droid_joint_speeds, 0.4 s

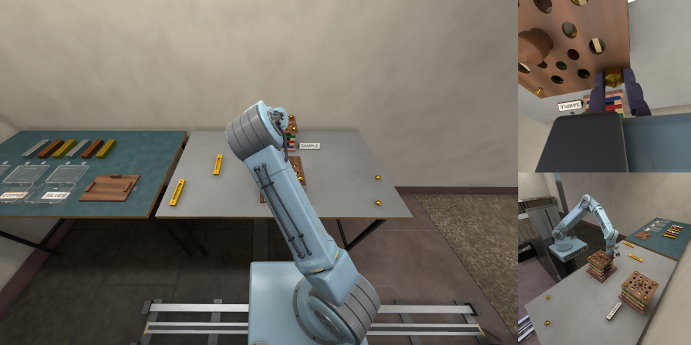R joints -42 48 -49 92 21 70 145, 601 120 158, 0 0 -100, 6 100 0, 24. Torso joints 507. Base. Camera 18 184 712, 66 0 -75, 0 -100 0

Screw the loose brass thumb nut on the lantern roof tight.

[-0.09, 0.07, -0.19, 0.03, 0.12, 0.11, 0.53, 0.48, 0.000, 0.000, 0.000, 0.000]
